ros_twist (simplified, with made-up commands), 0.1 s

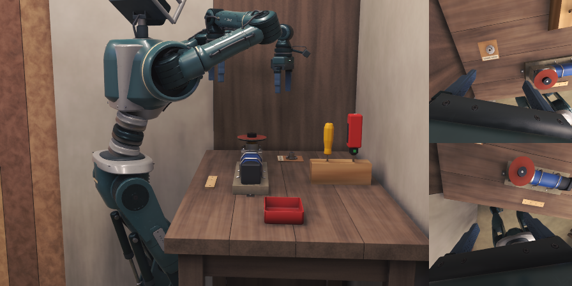R 297 4 332, 0 0 -100, -11 -99 0, 96. L 569 -8 283, 0 0 -100, -78 -62 0, 101. Base. Camera -495 -1704 448, 41 89 -18, 91 -42 0

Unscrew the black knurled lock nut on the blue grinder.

right_twist: {linear: {x: 0.111, y: -0.198, z: -0.044}, angular: {x: 0.01, y: -0.01, z: -0.73}}
right_gripper: {position: 0.056}
left_twist: {linear: {x: -0.007, y: 0.008, z: 0.001}, angular: {x: 0.00, y: -0.01, z: -0.03}}
left_gripper: {position: 0.062}
cmd_vel: {linear: {x: 0.000, y: 0.000}, angular: {z: 0.00}}
